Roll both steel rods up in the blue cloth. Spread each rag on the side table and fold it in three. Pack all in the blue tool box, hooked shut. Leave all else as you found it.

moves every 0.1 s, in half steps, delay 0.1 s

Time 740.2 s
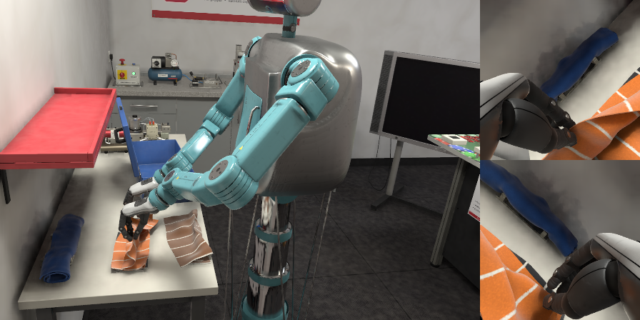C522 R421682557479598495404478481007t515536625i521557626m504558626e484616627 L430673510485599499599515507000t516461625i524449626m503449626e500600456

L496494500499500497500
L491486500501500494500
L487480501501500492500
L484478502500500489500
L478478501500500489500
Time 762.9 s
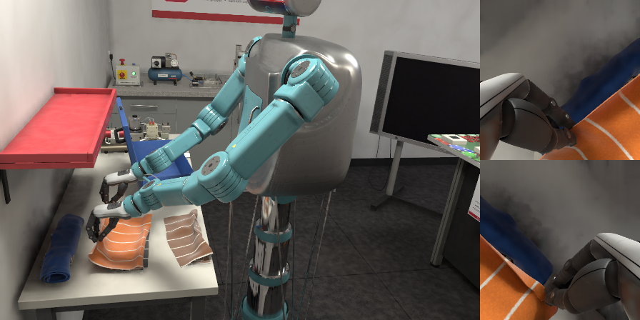C522 R397674557464593493409463483000t514540625i521548625m505547626e479614621 L405675507464593496592537510000t516461625i524449626m503450626e495604469

R489536500498500514500 L487534499498500514500
R494528499498500510500 L493530501498500510500
R496520500499500508500 L496520500499500508500
R498514499 L498514499499500506500
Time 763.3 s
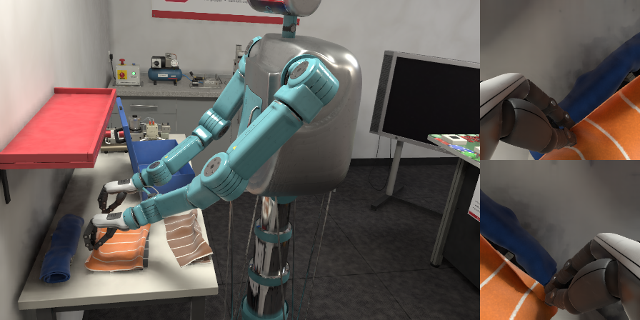C522 R395681557456589491412455483000t514540625i521548625m505547626e481616614 L402681507456589495589545510000t516461625i524449626m503450626e496607478

R500508500499500502500 L498506499
hold
hold
hold
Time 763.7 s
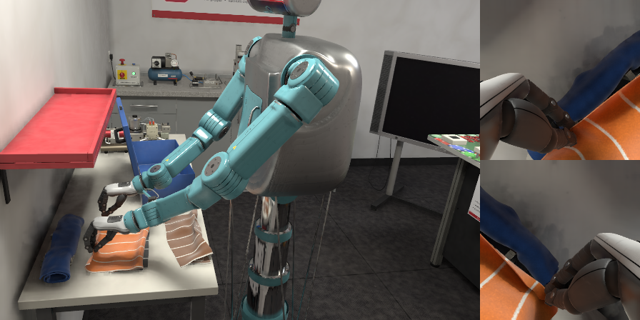C522 R395683557454588491413453483000t514540625i521548625m505547626e482617612 L402683507454588495588547510000t516461625i524449626m503450626e496608481

L500500500
hold
R502496501500500504500 L502496501501500503500
R504492500499500506500 L504492500499500506500
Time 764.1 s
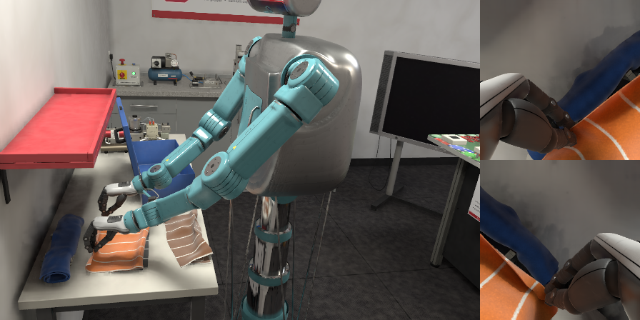C522 R395682557454588491413453483000t514540625i521548625m505547626e482617612 L402683507453588495588547510000t516461625i524449626m503450626e496608481

R509488500498500510500 L509488500498500510500
R513488501497500512500 L513488501499500513500
R518488504497500516500 L519488502497500516500
R523490503497500516500 L523488502497500516500
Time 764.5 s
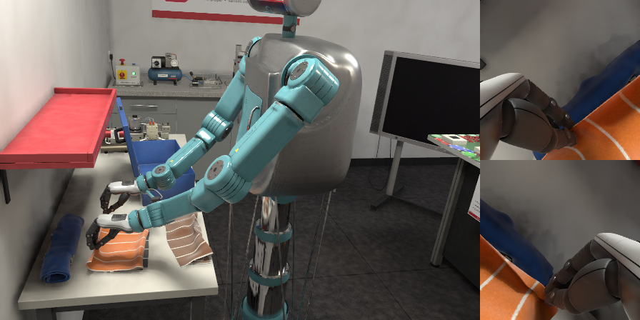C522 R397680557447584490417446484000t514540625i521548625m505547626e484618614 L404680507447585495584553509000t516461625i524449626m503450626e498609479

R528490501498500514500 L528490501498500514500e516506479
R532494501498500510500 L531494503500500511500
R538496504499500508500 L536496503500500509500
R541498505499500508500 L540498504499500508500
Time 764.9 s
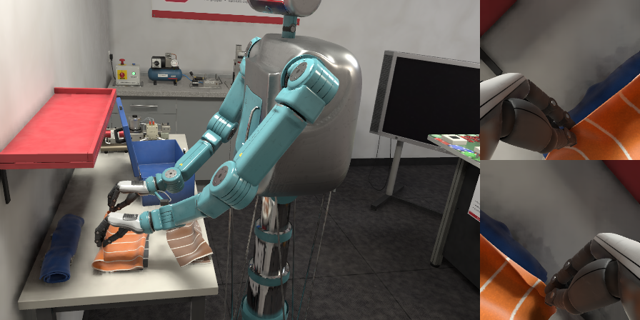C522 R403678557440579488422439485000t514540625i521548625m505547625e489620617 L410678508439579494579561508000t516461625i524449626m503450626e502611475

R541498505 L540500503499500506500
R539502502498500504500 L540502504
R538506504 L539504502
R536508503 L536506503
